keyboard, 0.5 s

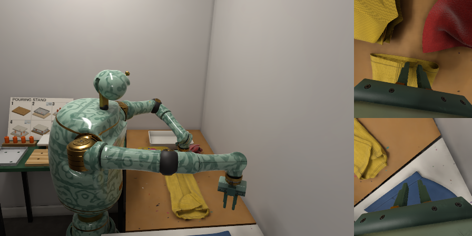R 271 736 989, 0 100 0, 96 0 -26, 25. L 83 860 1470, -3 100 -2, 99 3 14, 20. Base. Camera 878, 2 34 94, 100 -7 0

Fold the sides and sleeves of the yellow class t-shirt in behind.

L> a7 r5 s1 j3 z6
